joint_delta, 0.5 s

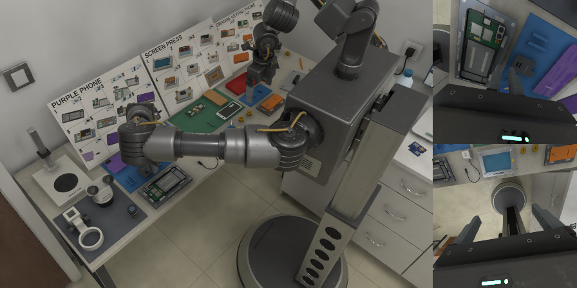R joints 124 1 -89 127 -69 28 -139, 316 -8 1154, 0 0 -100, 0 -100 0, 110. L joints 90 39 -116 90 -64 1 54, 539 338 878, 0 0 -100, 100 7 0, 16. Torso joints 790. Base. Camera -164 841 1967, 41 -52 -75, -78 -62 0

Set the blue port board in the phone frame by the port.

R499499499499500500499500 L481365552382455527661500 B500500500
